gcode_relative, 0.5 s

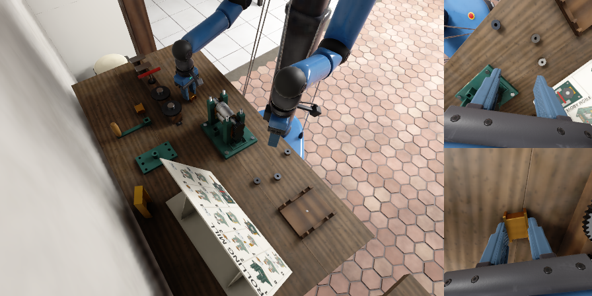R 374 -236 27, 0 -1 -100, 100 0 0, 32. L 441 214 191, 1 0 -100, 94 34 1, 53. Base. Camera 909 389 880, -41 -34 -85, -62 78 -1

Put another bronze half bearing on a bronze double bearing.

T1 G91 G1 X2.7 Y14.8 Z24.9 A0.2 B0.1 C6.0 S0.8
